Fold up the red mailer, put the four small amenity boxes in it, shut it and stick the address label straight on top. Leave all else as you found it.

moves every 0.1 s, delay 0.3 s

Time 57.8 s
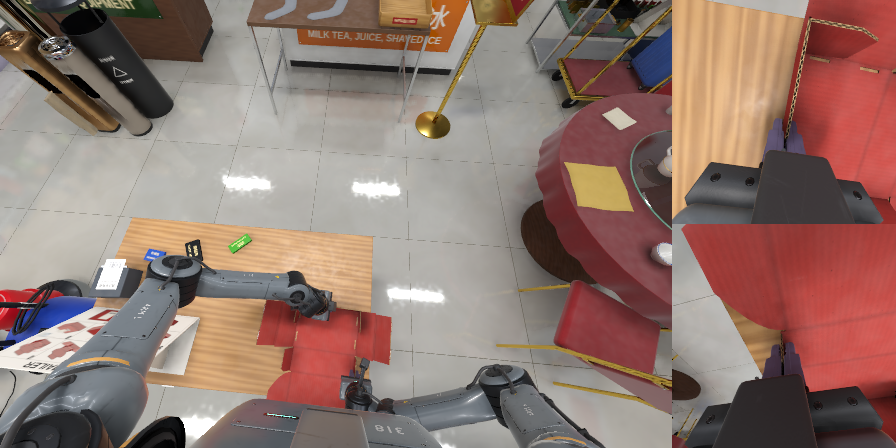C569 R517738201502599515401500513007e593644212 L496734257526597496487500401007e413628268 E506569

R502490517
R502487524 L500502498
R502486527
R502488530
R502491532
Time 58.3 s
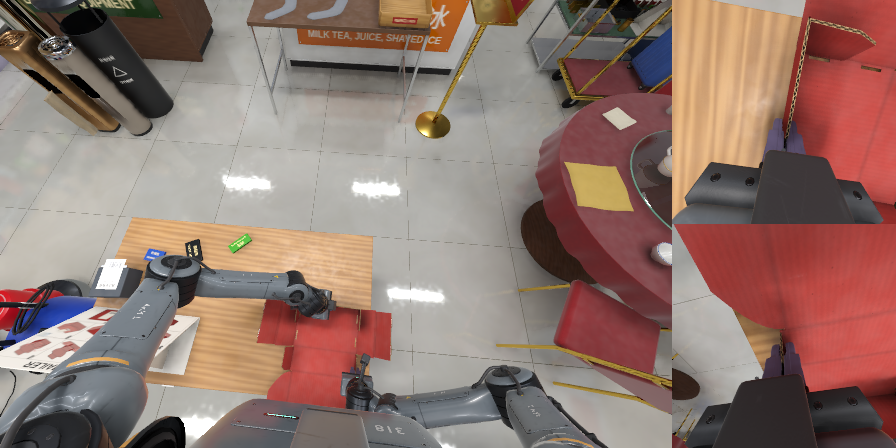C569 R518735205503599514401501512008e595643211 L496734258526596497488501401007e413627268 E506569

R502494534
R502498533
R501501529498502501500
R500503526493502501500
R501506523492502501500e484507463
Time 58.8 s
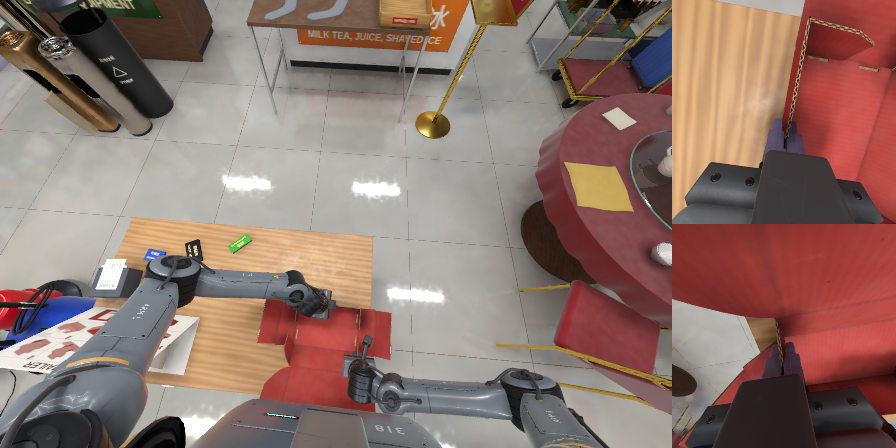C569 R519730218502599514401500511008e601640210 L496734258526597498488501401007e412627268 E506569

R502508521492502501500e477509473
R502508519493502501500
R502508515494502501500
R502507512495502501500
R502506510496501500500
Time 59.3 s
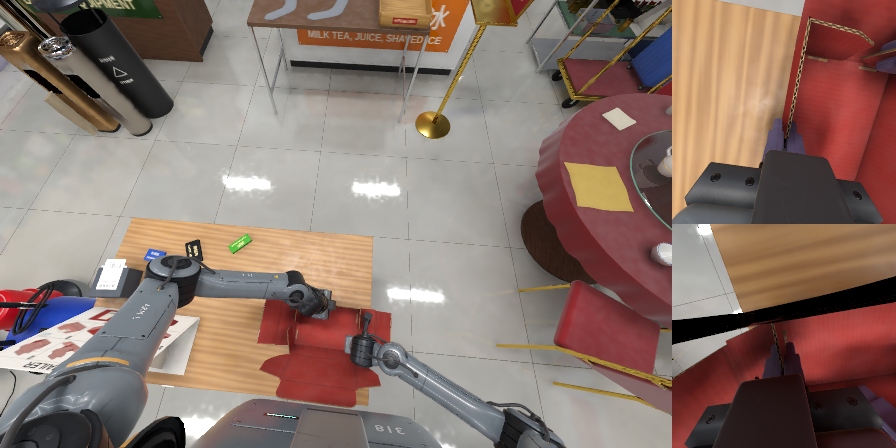C569 R520733228500600498401500511007e595643191 L496734258526597498489501401007e412627267 E506569

R501504508
R501502506501501500500
hold
hold
R500500504 L501502494499502500540
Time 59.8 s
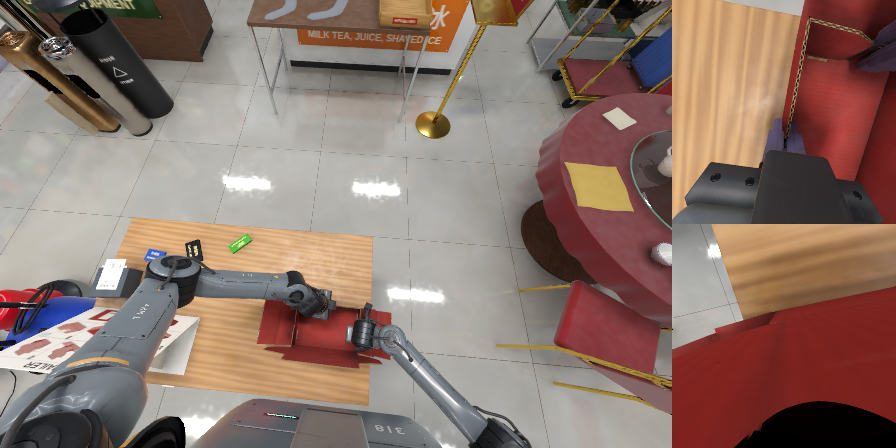C569 R521737231499599488401500512007e583646186 L496734258526597498489501401007e412627267 E506569

R500500502501500500500 L500501497499501500540
R500500500500500500500 L500500499500500500540
L500500500500500500540
L499497500500501500540
L494480497500501500540
L488464494500500500535
L481460494499500502500e476481506
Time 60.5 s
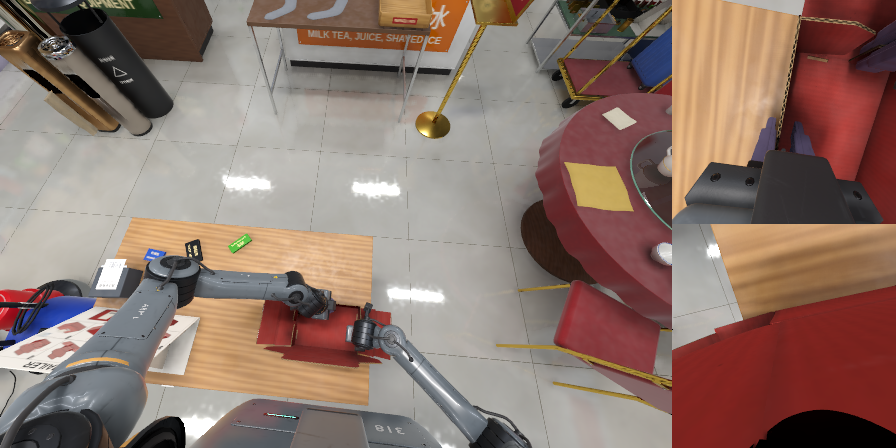C569 R521736231499599489401500512007e584646186 L496734258526597498490501401031e412627267 E506569

L475464495499500504500e478480507
L464478498498500506500e478482503
L454492500497500509500e478485500
L451501501496500510500e481487499
L456506501496500509500e485490498
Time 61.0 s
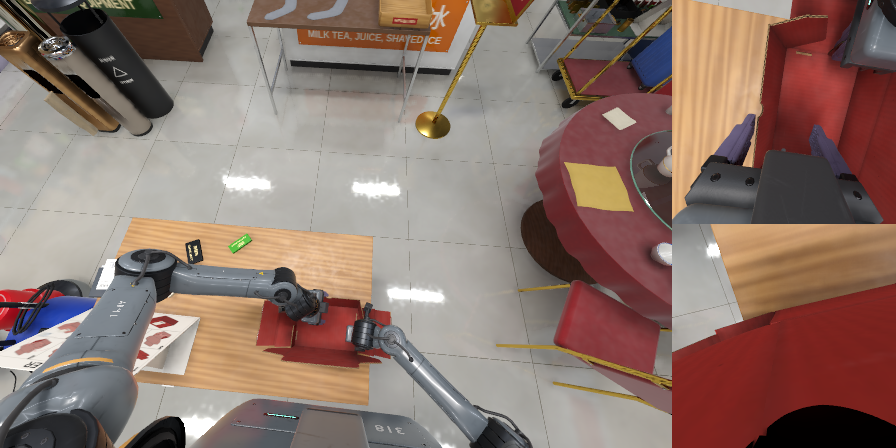C569 R521737232499599489401500512007e584646186 L488718256524597498489500401081e402620270 E506569

L471514501498500506500e493497497
L488520500499500503500
L497515497
L499506495
L499501489
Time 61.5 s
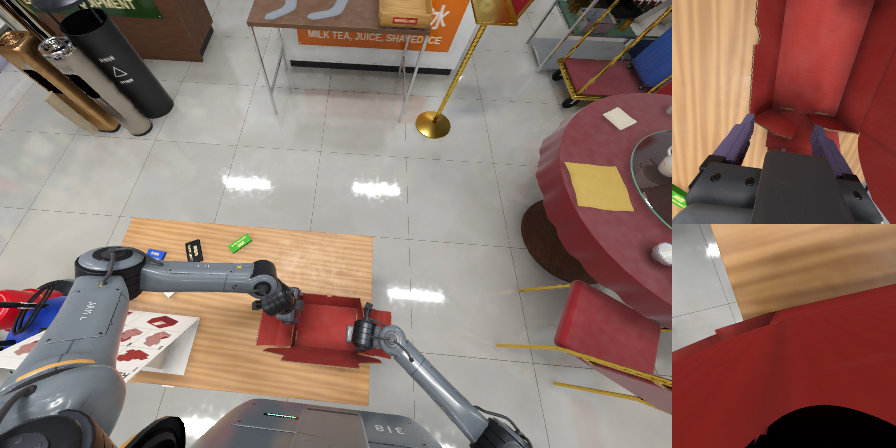C569 R521736232499599489401500512007e584646186 L465718256509599492489493401081e392614268 E506569

L499500483
L499501480
L500503481500500500500
L500504481501500500500
L499506481502500500492
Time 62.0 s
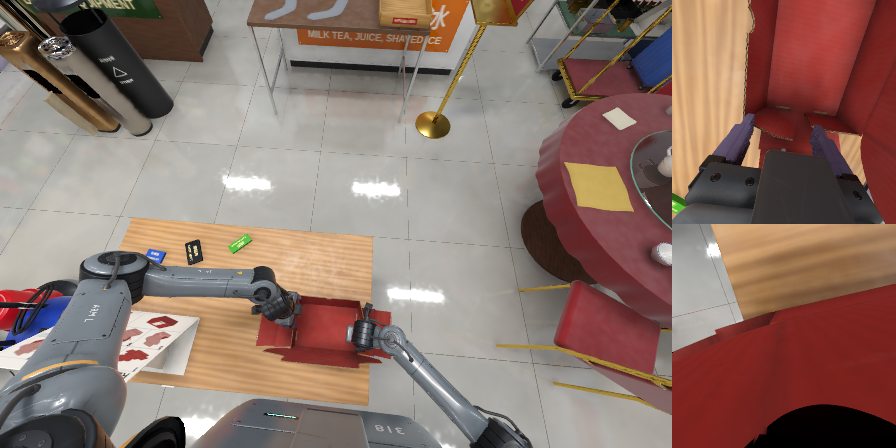C569 R521736232499599489401500512007e584646186 L464722253508599493490494401081e392616266 E506569

L499507487502501499500
L499507494502501499500
hold
hold
L499504496498500500500
